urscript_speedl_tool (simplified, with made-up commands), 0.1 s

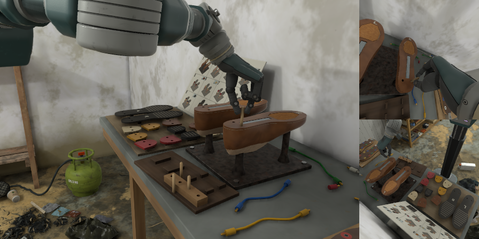R 151 211 707, 2 100 0, 100 -2 7, 1, tips 15 35 125, 16 58 126, 6 44 70, -10 40 63, -21 39 57. Base. Camera 1226, 0 32 95, 100 0 0

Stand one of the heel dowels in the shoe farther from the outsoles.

speedl(in_tool([0.000, 0.000, 0.000, 0.00, 0.00, 0.00]), a=5)
rq_move(239)
set_thumb([-0.001, -0.017, 0.000])
set_index([-0.010, 0.033, 0.000])
set_middle([0.000, 0.000, 0.021])
set_ring([0.000, 0.000, 0.000])
set_little([-0.003, 0.000, 0.011])
set_base([0.000, 0.000, 0.00])
